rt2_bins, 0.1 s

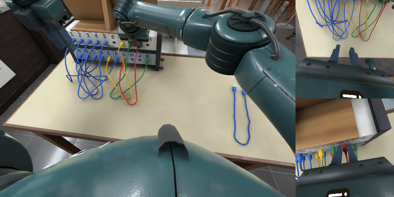R 639 129 161, 60 0 -80, 0 -100 0, 19. L 421 300 262, 18 -4 -98, -18 -98 0, 30. Base. Head 8 52. Camera 104 11 462, 61 9 -79, 14 -99 0

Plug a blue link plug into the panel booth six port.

0 124 128 134 128 128 128 204 128 128 128 128 128 128 185 128 128 128 128 128
